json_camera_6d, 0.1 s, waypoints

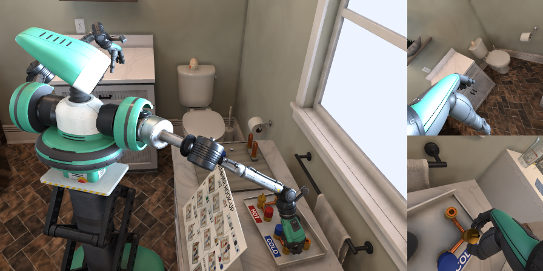R 319 404 1242, -17 71 68, 54 65 -54, 35, tips 14 21 125, 24 71 125, 6 70 125, -10 41 58, -22 40 53. L -422 -340 1623, -4 83 56, -22 54 -81, 96, tips 15 12 123, 21 -106 124, 4 -106 125, -13 -107 122, -28 -104 102. Base. Camera 1884, 4 -83 -56
{"right": {"position": [0.319, 0.404, 1.242], "rotation": [0.826, -0.272, 0.493, 0.537, 0.646, -0.543], "gripper": 0.035, "thumb": [0.014, 0.021, 0.125], "index": [0.024, 0.071, 0.125], "middle": [0.006, 0.070, 0.125], "ring": [-0.010, 0.041, 0.058], "little": [-0.022, 0.040, 0.053]}, "left": {"position": [-0.422, -0.340, 1.623], "rotation": [0.974, 0.161, -0.162, -0.224, 0.536, -0.814], "gripper": 0.096, "thumb": [0.015, 0.012, 0.123], "index": [0.021, -0.106, 0.124], "middle": [0.004, -0.106, 0.125], "ring": [-0.013, -0.107, 0.122], "little": [-0.028, -0.104, 0.102]}, "base": [0.000, 0.000, 0.000]}

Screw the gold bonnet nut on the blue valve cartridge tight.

{"right": {"position": [0.321, 0.401, 1.243], "rotation": [0.161, -0.537, 0.828, 0.955, 0.296, 0.006], "gripper": 0.038, "thumb": [0.015, 0.019, 0.125], "index": [0.024, 0.074, 0.125], "middle": [0.006, 0.073, 0.125], "ring": [-0.010, 0.040, 0.062], "little": [-0.021, 0.039, 0.058]}, "left": {"position": [-0.423, -0.341, 1.623], "rotation": [0.973, 0.162, -0.162, -0.224, 0.538, -0.813], "gripper": 0.096, "thumb": [0.015, 0.012, 0.123], "index": [0.021, -0.106, 0.124], "middle": [0.004, -0.106, 0.125], "ring": [-0.013, -0.107, 0.122], "little": [-0.028, -0.104, 0.102]}, "base": [0.000, 0.000, 0.000]}
